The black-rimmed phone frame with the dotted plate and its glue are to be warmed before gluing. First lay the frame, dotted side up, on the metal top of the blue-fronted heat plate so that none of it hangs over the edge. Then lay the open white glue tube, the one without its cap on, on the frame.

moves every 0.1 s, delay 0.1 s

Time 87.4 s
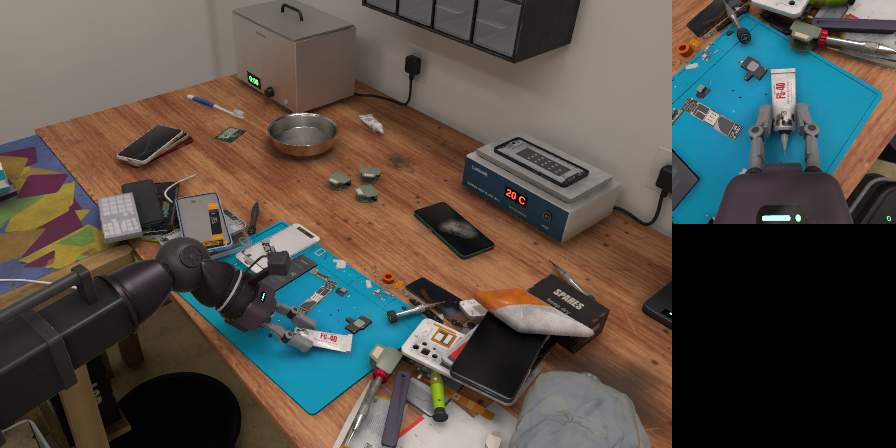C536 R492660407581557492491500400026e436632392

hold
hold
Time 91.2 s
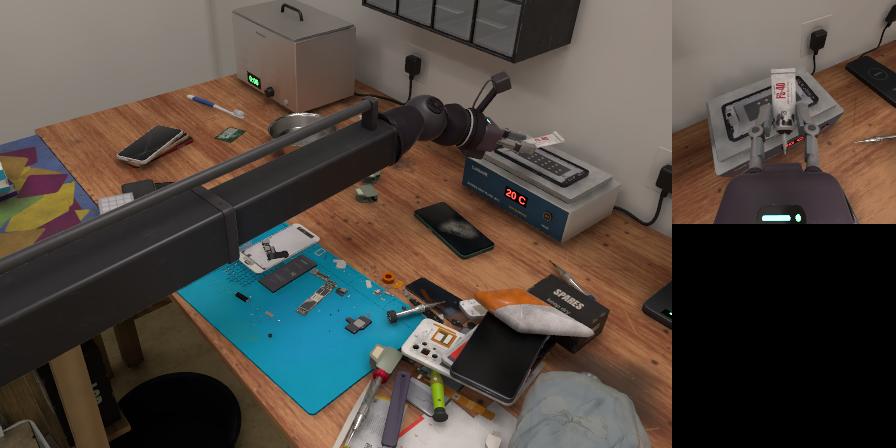C536 R584628491592533521522500402025e519612461

R518512516498497508500
R505517504498499511500
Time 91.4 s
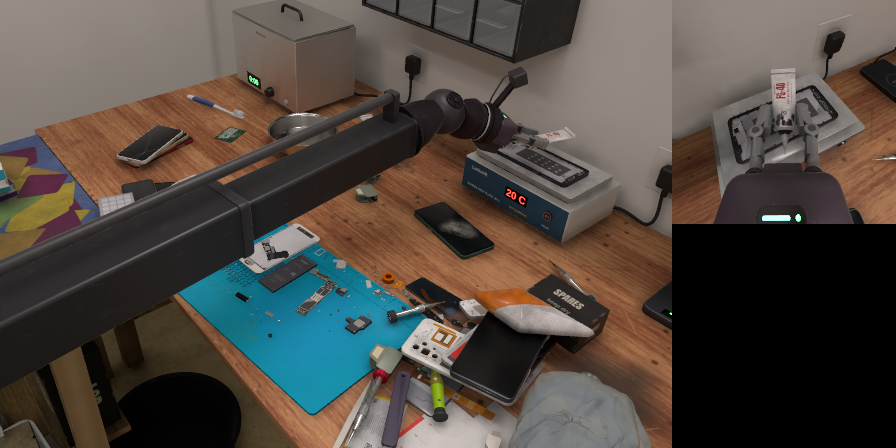C536 R591630497590537523525500403025e527612468

R499515499498500510500
R499512499498500508500
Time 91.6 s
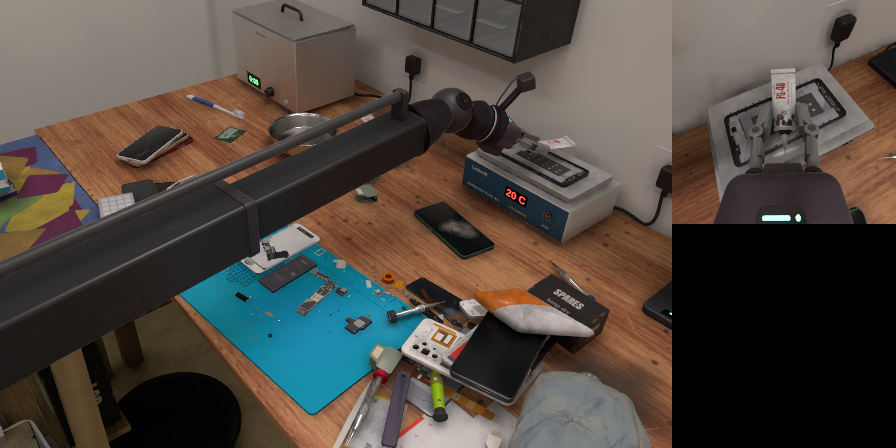C536 R591634497587545522525500403025e530612469

R499510500498500506500
R499507500499500504500
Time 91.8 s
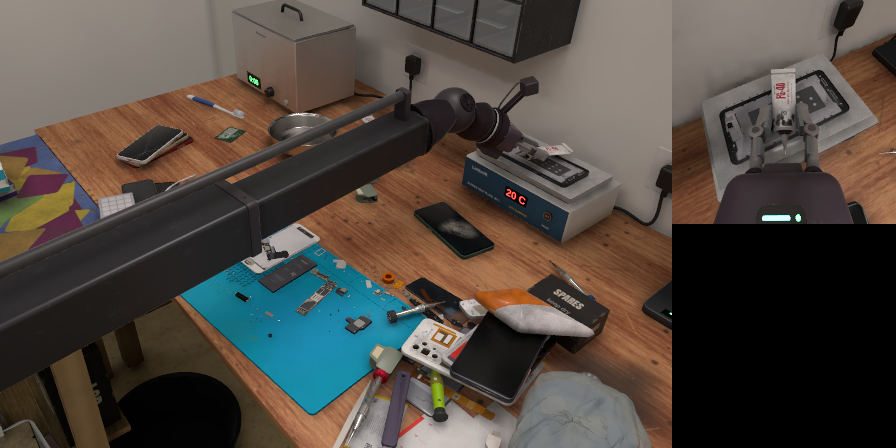C536 R591637497584550522525500403025e532612469

R499503500499500502500
R500501500
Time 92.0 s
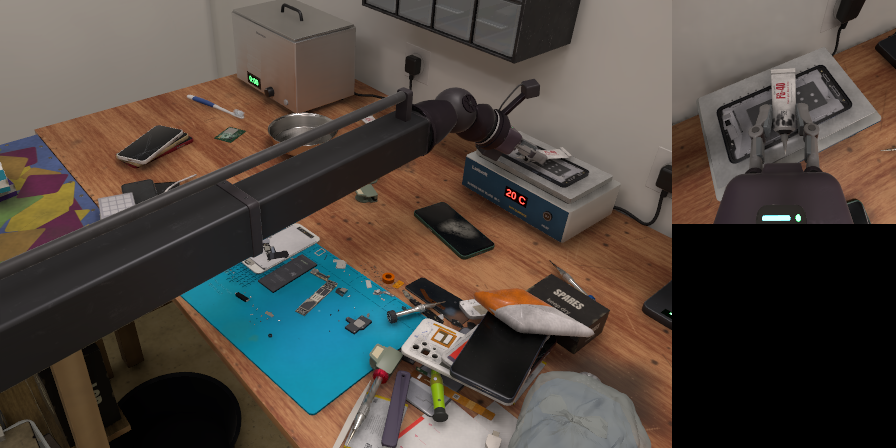C536 R591638497583552521525500403025e532612469

R500499500500500501500
R500499500
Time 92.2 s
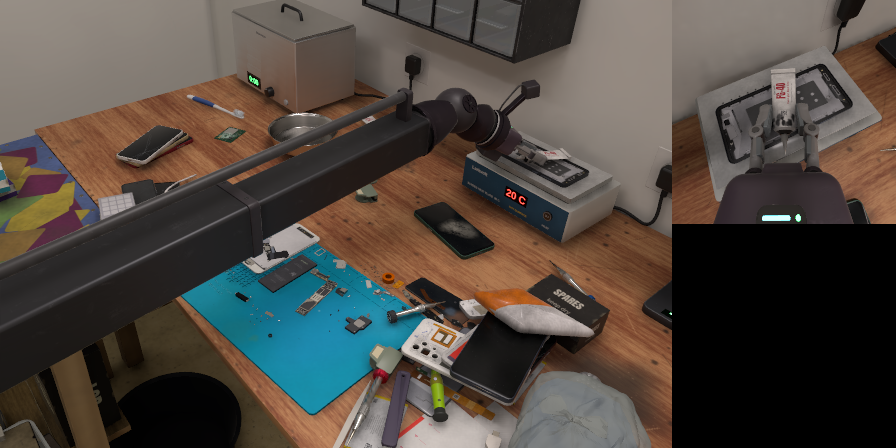C536 R591638497583552521525500403025e532612469

hold
R500500500500500500512
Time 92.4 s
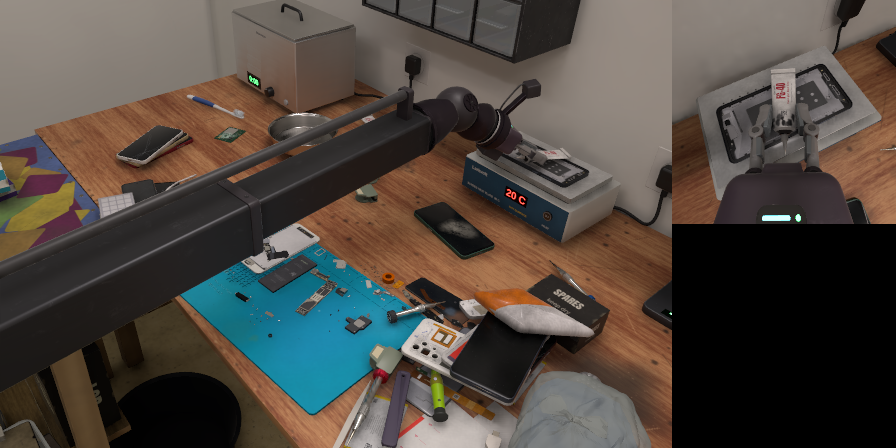C536 R591638497582553521525500403025e532612469

hold
hold
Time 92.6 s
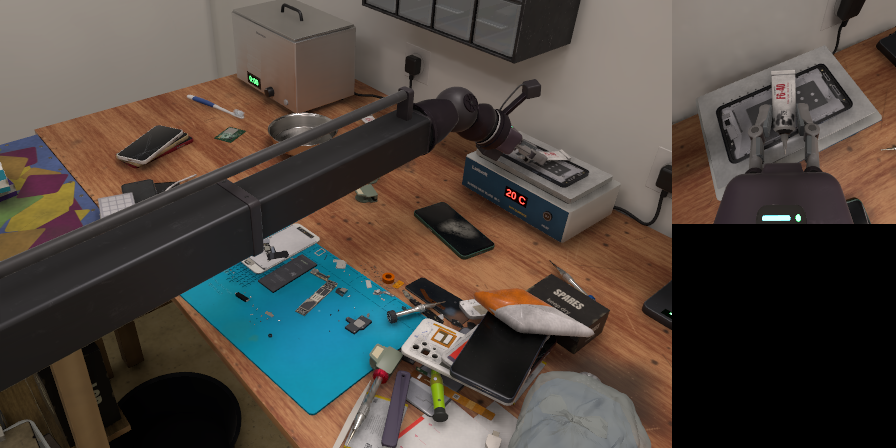C536 R591638497582553521525500403029e532612469

hold
R499499500500500499500
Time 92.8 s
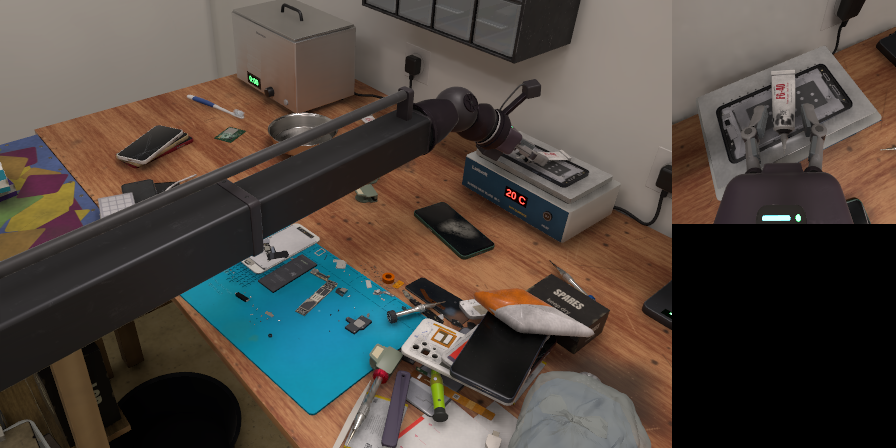C536 R591638497582553521525500403038e532612469

R498495499501500496500
R495490497502500493500
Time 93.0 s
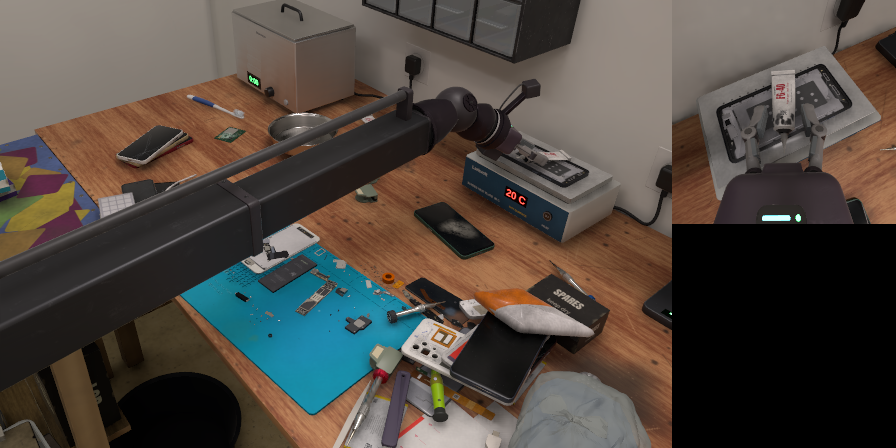C536 R591637497583552521525500403038e532612469

R488483493503500489500
R481476488504500486500
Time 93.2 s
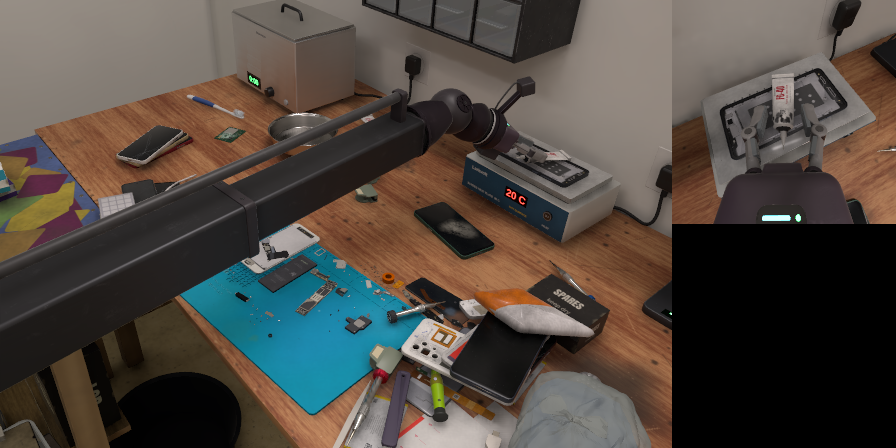C536 R589635496586546522525500403038e530612468

R474474482504500485500
R470475478503500486500
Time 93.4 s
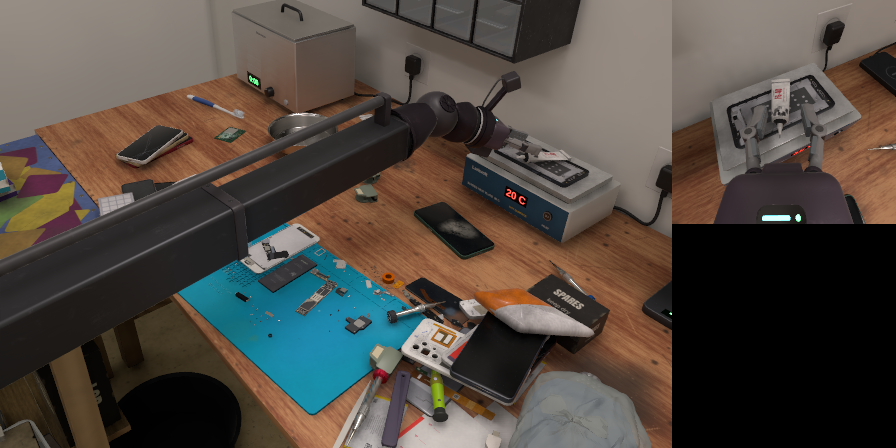C536 R584630493591535524525500403038e524612465

R467480475503500489500
R465486474502500492500
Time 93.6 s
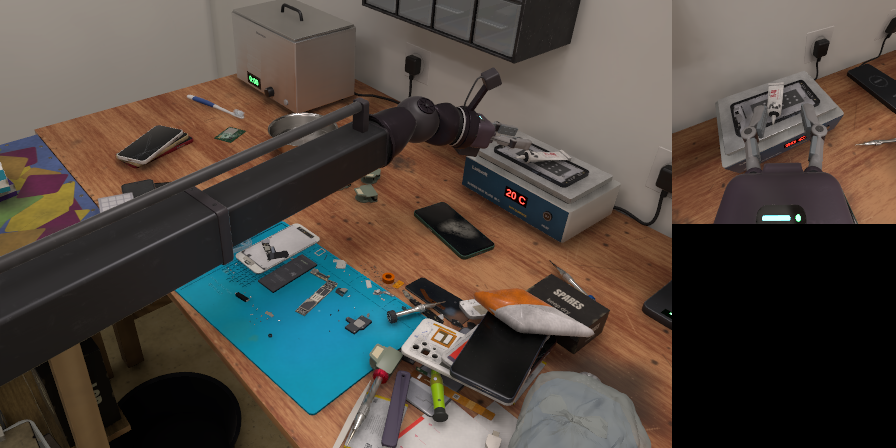C536 R577625488593526524525500403038e516612460

R464493473
R464498473
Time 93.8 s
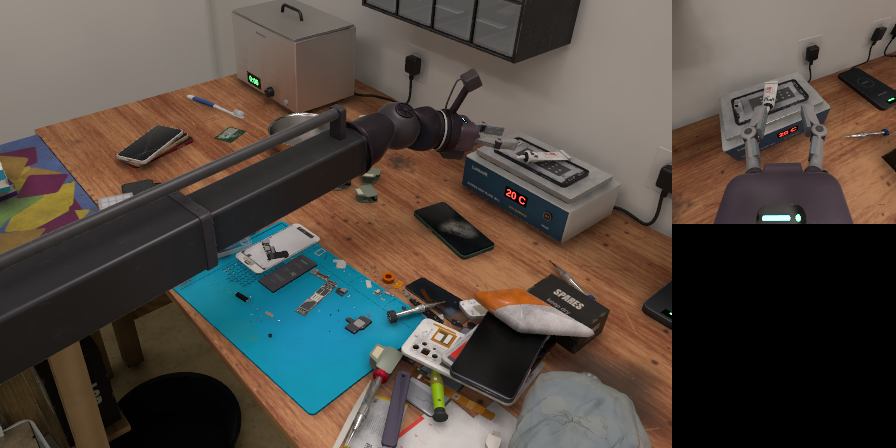C536 R569622482595521525525500403038e508612454

R469500476
R477500482
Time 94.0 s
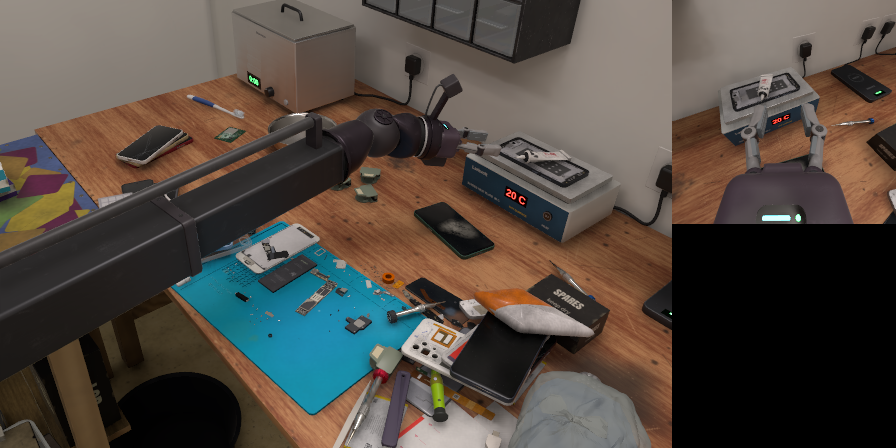C536 R562622476595521525525500403038e500612448

R488500490
hold
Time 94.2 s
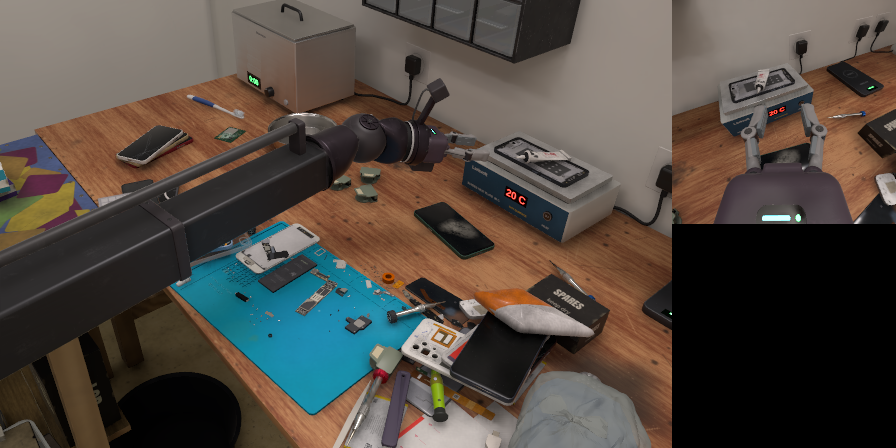C536 R557622472595521525525500403038e494612443

hold
hold
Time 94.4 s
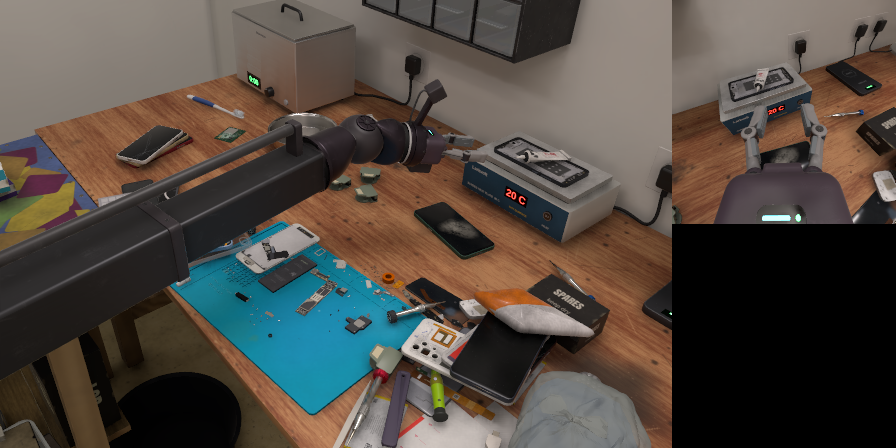C536 R557622472595521525525500403038e493612442

hold
hold
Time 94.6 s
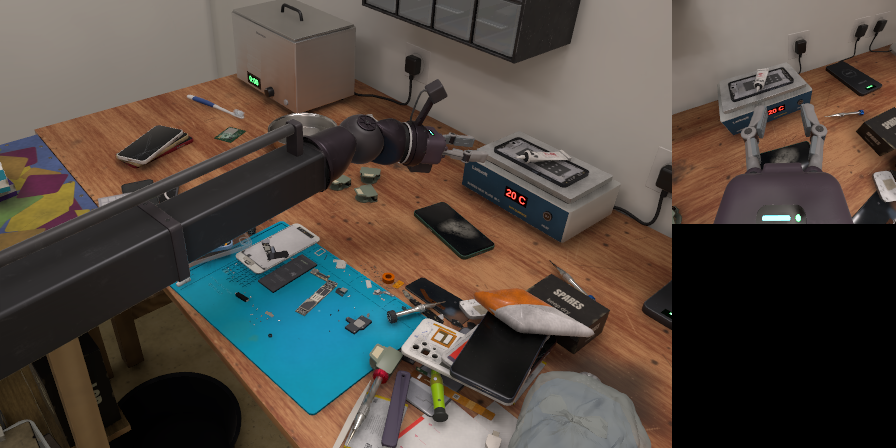C536 R557622472595521525525500403038e493612443

hold
hold
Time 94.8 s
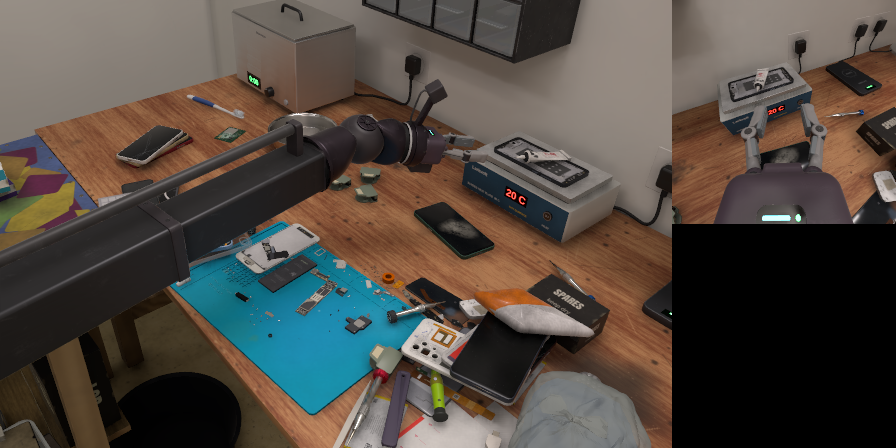C536 R557622472595521525525500403038e493612443

hold
hold
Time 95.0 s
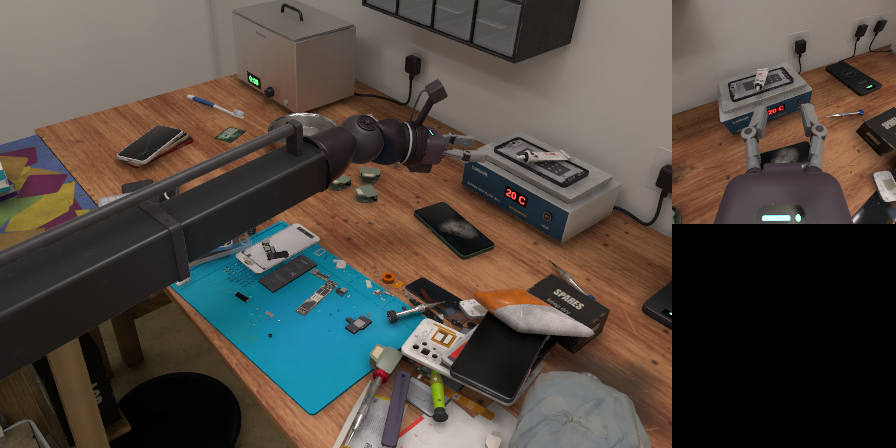C536 R557622472595521525525500403038e493612443

hold
hold
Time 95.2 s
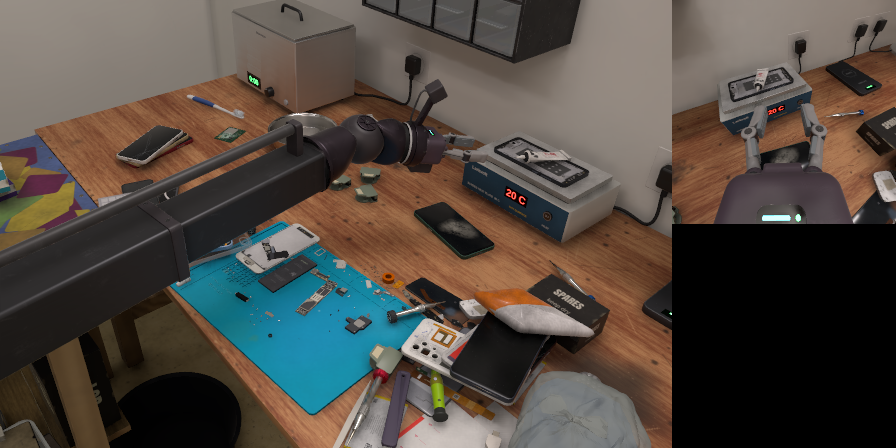C536 R557622472595521525525500403038e493612443

done
